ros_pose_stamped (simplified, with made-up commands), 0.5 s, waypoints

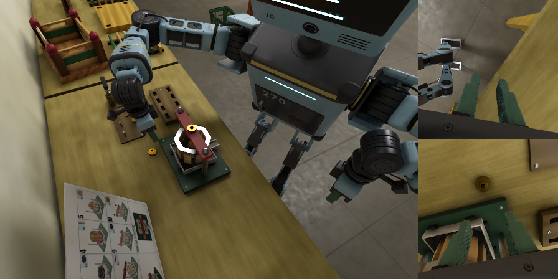R 471 -329 931, -16 8 -98, -45 -89 0, 47. L 341 257 982, 0 0 -100, 99 -11 0, 24. Base. Camera 774 129 1566, -50 -35 -79, -60 80 3
right_pose: {position: {x: 0.4705, y: -0.3288, z: 0.9308}, orientation: {x: -0.969, y: 0.233, z: 0.085, w: 0.020}}
right_gripper: {position: 0.0468}
left_pose: {position: {x: 0.3410, y: 0.2569, z: 0.9816}, orientation: {x: 0.745, y: 0.668, z: -0.002, w: 0.000}}
left_gripper: {position: 0.0242}
base: {forward: 0.0000, left: 0.0000, turn_left: 0.000}

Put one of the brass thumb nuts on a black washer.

right_pose: {position: {x: 0.4907, y: -0.3368, z: 0.8804}, orientation: {x: -0.899, y: 0.212, z: 0.374, w: 0.088}}
